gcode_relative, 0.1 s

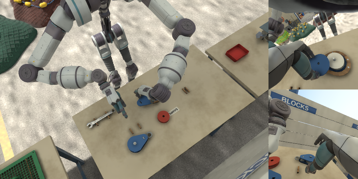R 641 -260 175, 62 18 -77, 77 -31 55, 68, tips 21 -2 153, 21 118 155, 9 55 93. L 616 -89 92, 0 0 -100, 93 36 0, 66, tips 21 -15 154, 30 -99 155, 6 -103 154. Base. Camera 1106 -381 1227, -45 20 -87, 54 84 -9

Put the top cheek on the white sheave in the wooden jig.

T1 G91 G1 X0.0 Y0.0 Z0.0 A0.0 B0.0 C0.0 S67.7
T2 G91 G1 X-1.9 Y5.9 Z-1.5 A0.0 B0.0 C0.0 S51.6
